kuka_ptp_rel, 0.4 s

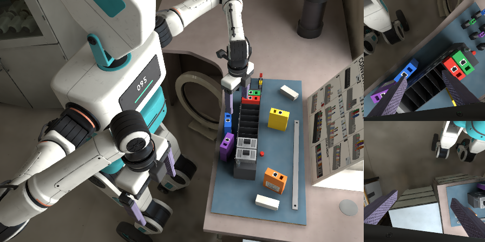R joints 139 57 -104 107 -56 108 -127, 360 -275 412, 0 0 -100, 0 100 0, 128. L joints 104 68 -108 131 90 -83 48, 340 272 157, 0 1 -100, 24 97 1, 85. Torso joints 307. Base. Camera 658 -513 1138, -38 50 -78, 87 48 -11

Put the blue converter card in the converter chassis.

R: PTP_REL {A1 -0.02, A2 0.04, A3 -0.01, A4 0.16, A5 -0.02, A6 -0.09, A7 0.09}
L: PTP_REL {A1 -3.09, A2 -7.23, A3 0.56, A4 2.53, A5 -2.02, A6 2.58, A7 39.61}
